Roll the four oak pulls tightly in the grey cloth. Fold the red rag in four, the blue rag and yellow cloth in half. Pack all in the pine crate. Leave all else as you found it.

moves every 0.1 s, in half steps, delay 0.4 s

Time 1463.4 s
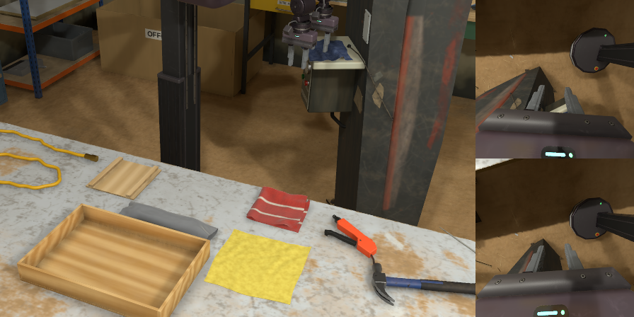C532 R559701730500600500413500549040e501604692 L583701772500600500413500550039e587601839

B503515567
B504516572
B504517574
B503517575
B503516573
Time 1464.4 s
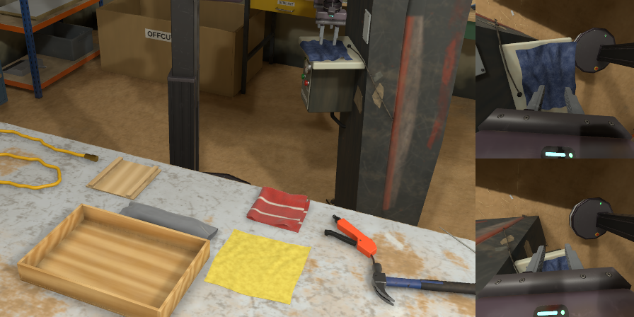C532 R595700796500600500400500502040e562604735 L596701843500600500400500502039e567601905

B501504520
hold
hold
hold
hold
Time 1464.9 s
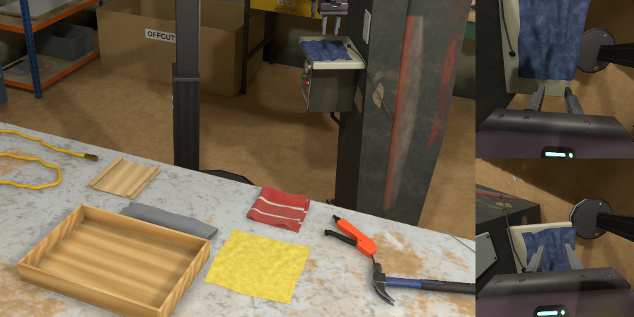C532 R598700818500600499401500487040e575604753 L592701866500600499401500487039e555601922

hold
hold
R507534505500502500497 L508534501
R517570504 L522570499500502500500
R523586503500502500500 L528586499
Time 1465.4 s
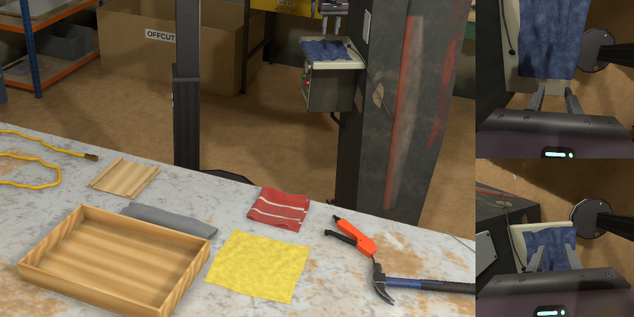C532 R599701817500600500401500487040e576604753 L593701865500600500401500487039e555601922

R523582505 L526582499500502500500
R510572503 L514572498
R500560500e506532517 L500560500
R494542501e504524516 L494542499
R494524501e503518510 L494524501
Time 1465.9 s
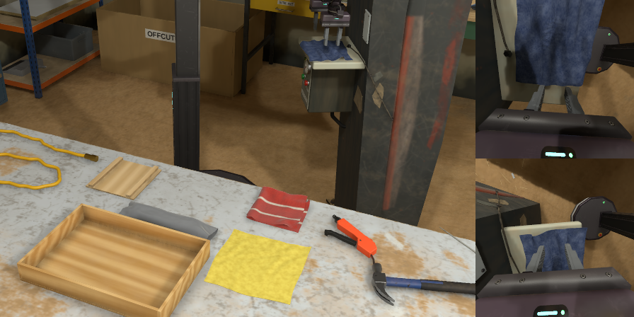C532 R603715819499600499401499489037e578612757 L598715865499600500401499488039e558608918

R498510498e503510506 L498510500500500498497
Re503504506 L498506500500500500496
R500504498500502500500 L498506500500500502508
L498506500500500500500
R498504498500500500500
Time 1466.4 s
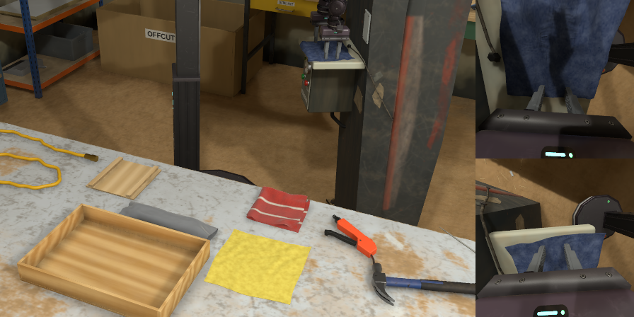C532 R604728819500600500401500489037e579620761 L599727865501600500401501489039e561617915

hold
hold
hold
hold
R498504498500500500496 L496504500500500500496
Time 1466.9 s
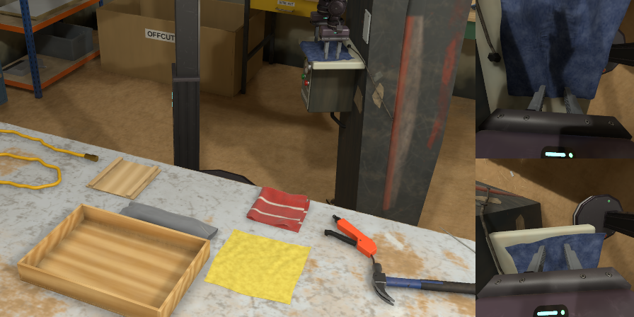C532 R604728819500600500401500489037e579620761 L599727865500600500401500489037e561617914

R498502498
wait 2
R498502498500500500496 L496504500500500500496
hold
R498502500500500500496 L498504500500500500496
hold
L496504502500500500497
hold
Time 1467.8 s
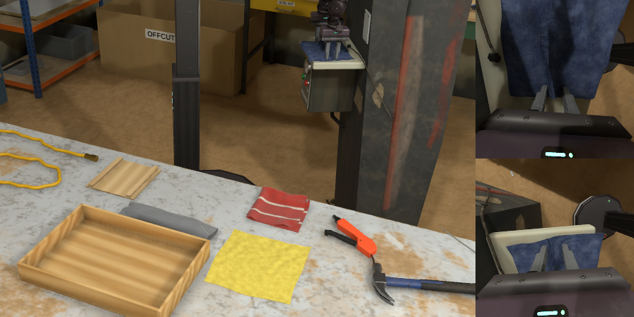C532 R604727819500600500401500489029e579619760 L599727865500600500401500489030e561617914

hold
R498502498500500500496 L498504500500500500496
hold
R498502498500500500497
hold
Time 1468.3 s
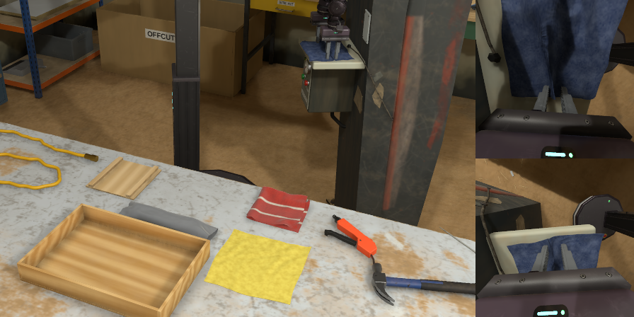C532 R604727819500600500401500489025e579619760 L599727865500600500401500489023e561617914

hold
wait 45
R496502500500500500496 L496504502498500500496
hold
L496504500500500500500
R498502498500500500496
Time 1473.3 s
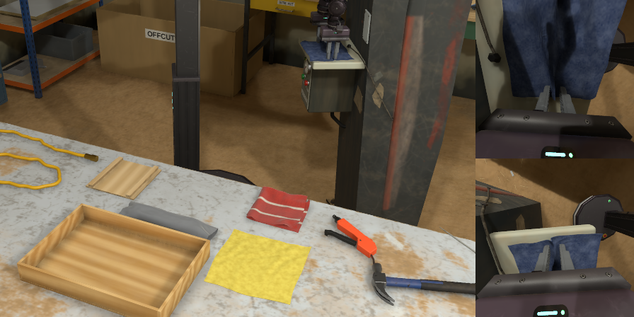C532 R604727819500600500401500489018e579619760 L599727865500600500401500489019e561617914

L496504500500500500497
hold
hold
hold
hold
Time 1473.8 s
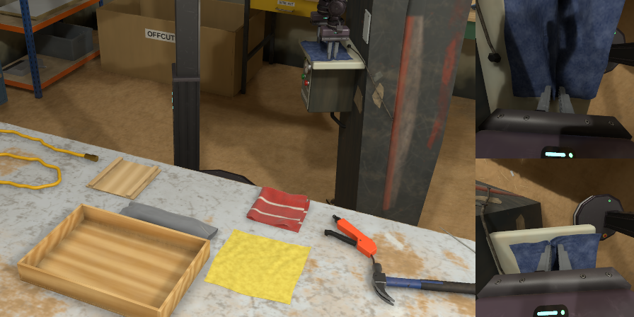C532 R604727819501600500401501489012e579620760 L599727865500600500401500489012e561617914

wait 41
R498502498498500502497 L498504502500500500497
hold
R498502498500500500500
hold
L496504500500500500497
R496502500500500500497
L496504500500500500497
R496502498500500500497
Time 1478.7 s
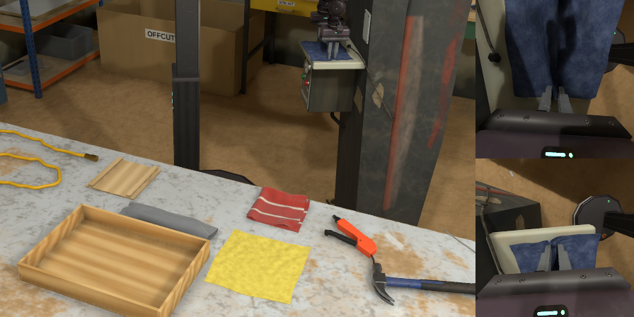C532 R604727819500600500401500489012e579620761 L599727865500600500401500489009e561617914

hold
hold
R498502498500500500506
L496504500500500502506
hold
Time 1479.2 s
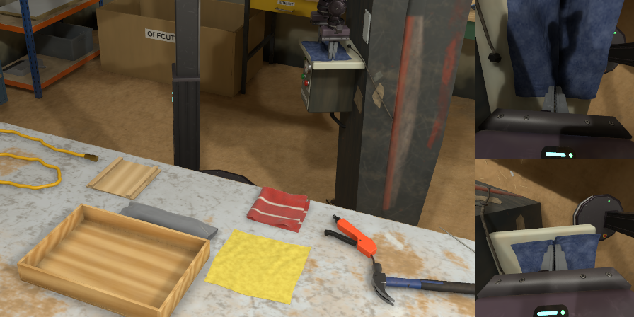C532 R604727819501600500401501489003e579620760 L599727865501600500401501489002e561617914

L496504500500500500500
hold
hold
hold
hold
R498486498 L496488500
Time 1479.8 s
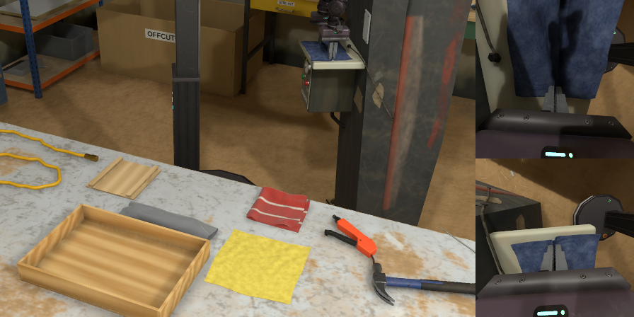C532 R604727819501600500401501489003e579620760 L599727865500600500401500489003e561617914

R496468498 L496470500
R494450499 L496450500
R490440499 L490440499
R488436499e496462496 L488434499
R488436499 L488436499
R484440498 L484442498
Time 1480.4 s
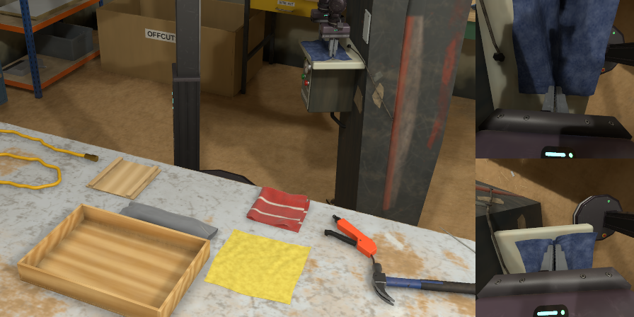C532 R604722819500600500401501489003e578616758 L599722865500600500401500489003e560613916

R480446498 L478446499e489468509
R475450497 L474450499e489468507
R475452497e491468495 L475452497
R484472498 L484470498
R492490499
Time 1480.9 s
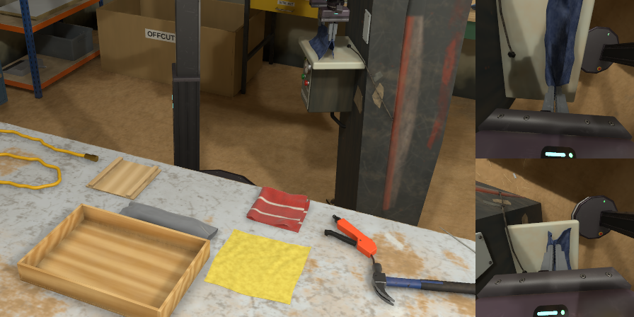C532 R600705819501600500401501489003e576607754 L595705865500600500401500489003e557604920

hold
hold
hold
hold
L494498499
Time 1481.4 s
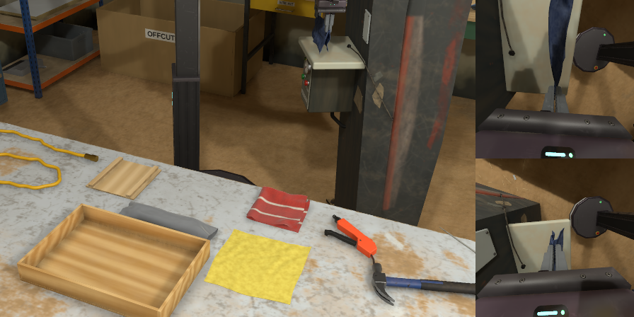C532 R597699818500600500401501489003e575602753 L592699864500600500401500489003e555600921

L494498499
R496500500 L496498498
hold
hold
hold
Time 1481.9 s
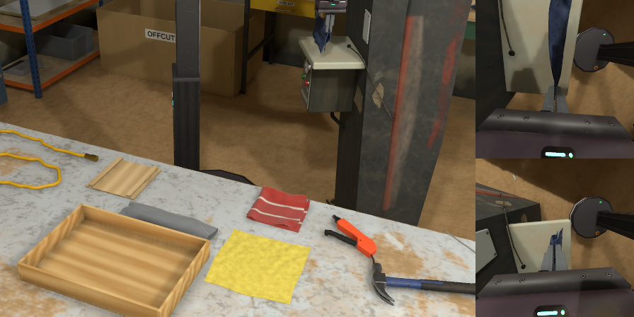C532 R597699818500600500401500489003e575602753 L592699864500600500401500489003e555600921

hold
R496498498
hold
B500500498
B500498493
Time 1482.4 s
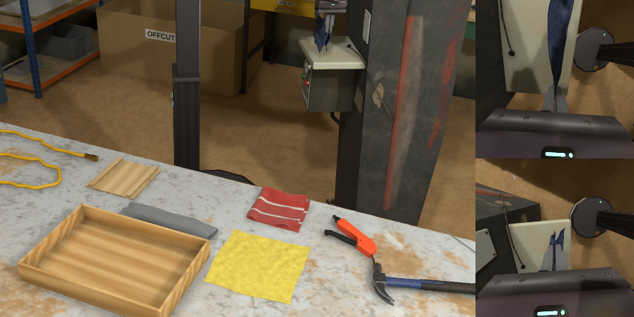C532 R597699818500600500401500489003e575602753 L592699864500600500401500489003e555600921

B501496485
B501495477
B501493468
B501491459
B502489452
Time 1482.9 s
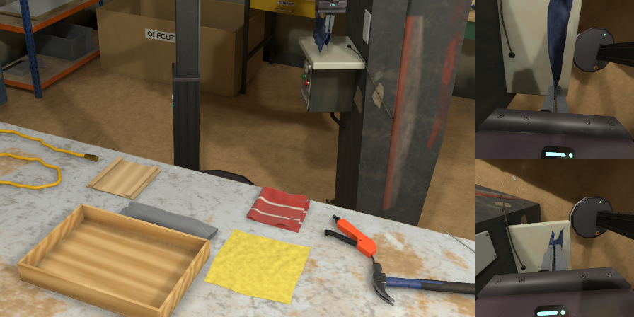C532 R597699816500600500400500491003e574602750 L593699861500600500400500491003e557600919

B502487445
B502486439
B502485434
B502484429
B502483425
